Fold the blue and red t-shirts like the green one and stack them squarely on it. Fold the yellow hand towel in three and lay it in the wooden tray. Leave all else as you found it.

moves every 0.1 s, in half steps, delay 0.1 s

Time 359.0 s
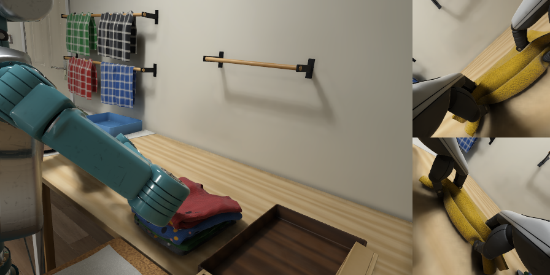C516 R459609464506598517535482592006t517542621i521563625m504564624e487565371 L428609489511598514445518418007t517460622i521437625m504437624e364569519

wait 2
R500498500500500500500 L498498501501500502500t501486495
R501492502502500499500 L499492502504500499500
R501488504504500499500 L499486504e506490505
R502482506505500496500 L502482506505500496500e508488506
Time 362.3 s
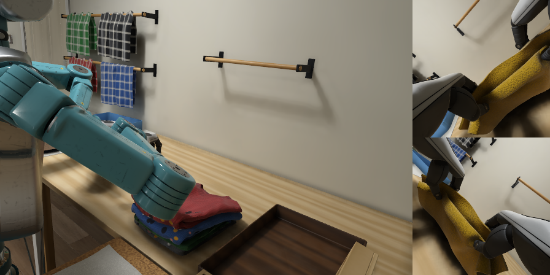C516 R465586472515590540532457584005t517543621i521563625m504563625e489561370 L434586497524590536450543425006t517458622i521437625m504438624e382532524

R516456524511502496500 L516456526509502495500e490462509
R516456524510502497500 L517456528508502493500e490462507
R516456524509504495500 L518458530508502493500e485464511
R515456527507504496500 L518458530506504494500t500488495
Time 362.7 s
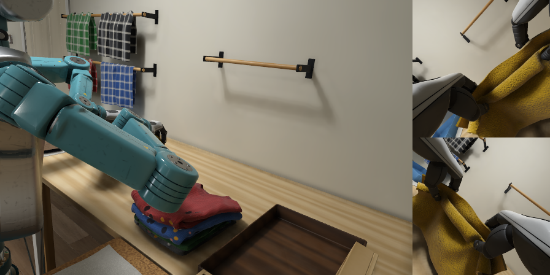C516 R468576477518587546533450580005t517543621i521563625m504563625e491559373 L438576503528587541450549428006t517458622i521437625m504438625e380525526

R515456527507504496500e508482527 L518456532506504494500
R516456526505504496500 L521456533505504494500
R515458529505504496500 L521458535505504494500
R514458531505506496500 L520458538503506495500
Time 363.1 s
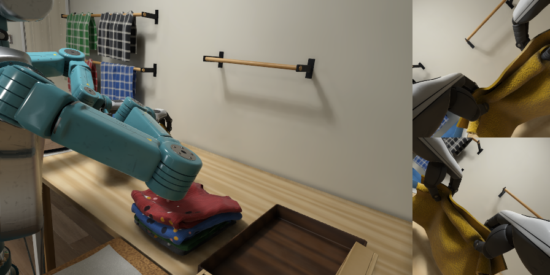C516 R472567483522584550533446577005t517543621i521563625m504563625e492555379 L442567510532584543450554432005t517457622i521436625m504438625e375518529

R514458531505508496500 L521458540503508495500
R512456532503508497500 L521458542503508497500e464472511
R512458534503510497500 L521458542503510497500e461470510
R512458534503510497500 L522458544503510497500e459474510
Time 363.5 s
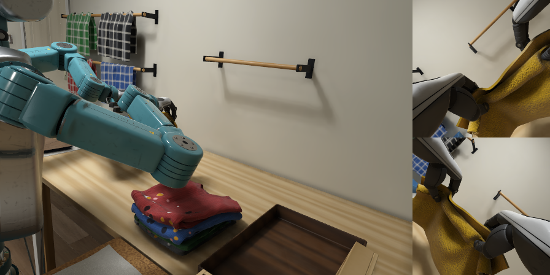C516 R475558490526582550536443574005t516543621i521563625m504563625e492553387 L447558519537583543448556436005t517457622i521436625m504438625e367512532

R511458534505510496500 L522458545503512495500e461480508
R511458536506512498500 L523458547503512497500
R512458538504514499500 L523460549505512496500
R510458539504514499500 L524458551505514496500
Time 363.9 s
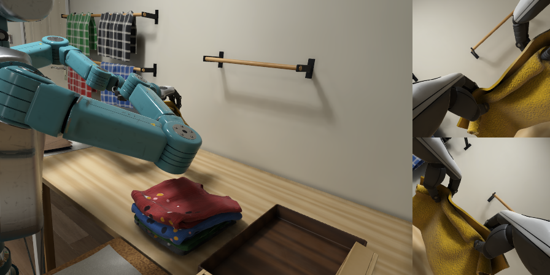C516 R478548499532580550543440568005t516543621i521563625m504563625e491549400 L452548530543580541444559443005t518457622i521436625m504438625e357507534

R510458539504514499500e488472550 L525460553503514497500
R510460541504514499500 L525458555504514499500
R509462537504514499500 L524462551504514499500
R505478524 L514476533
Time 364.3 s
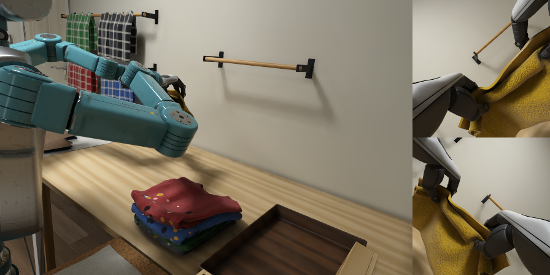C516 R480540507537579548548439563005t516543621i521563625m504563625e488544409 L457541540547579539439561449005t518457621i521436625m504438625e352506534

R502490508
hold
hold
hold
